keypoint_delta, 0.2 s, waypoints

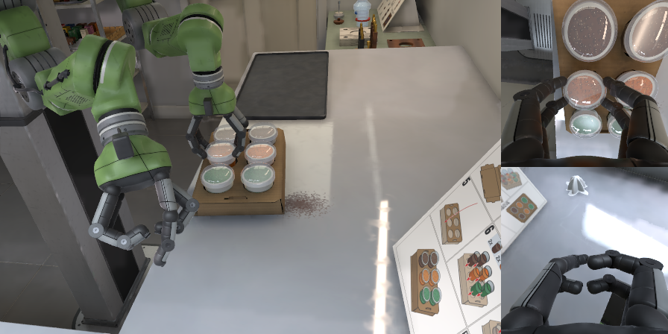R -148 365 358, 24 71 -66, -94 0 -34, 0, tips 0 0 147, 18 11 108, -18 11 108, -18 -11 108. L -110 467 763, 0 100 0, 100 0 -8, 51, tips 19 34 146, 18 -33 146, -18 -34 146, -18 35 146. Base. Camera 545, -5 56 82, 100 9 0

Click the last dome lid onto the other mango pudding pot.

R499501500502499500503499499t499499501i500500500m500500500r500500500 L503503498487501501515501499t499494499i500509499m500509499r500490499 B500500500
